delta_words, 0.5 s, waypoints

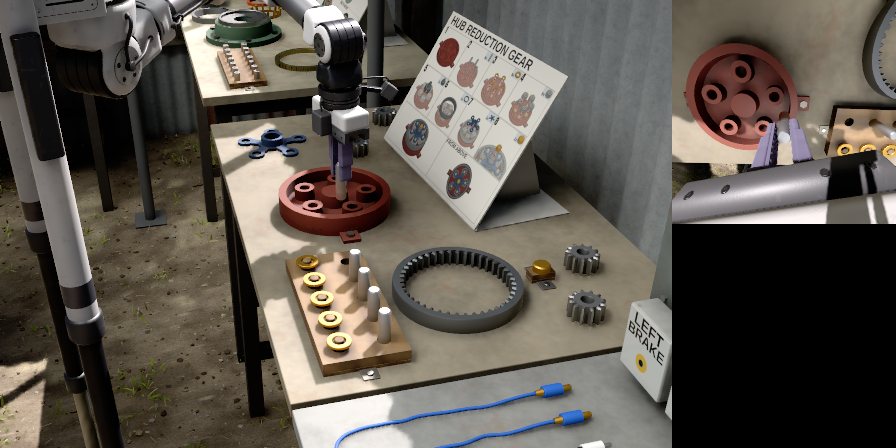R 1 612 1243, 1 100 0, 49 -1 -87, 17. Base. Camera 726, -1 50 87, 100 1 0

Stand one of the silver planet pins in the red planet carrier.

R left 5 down 3 away 117 tipaway 0 close 9 B500500500
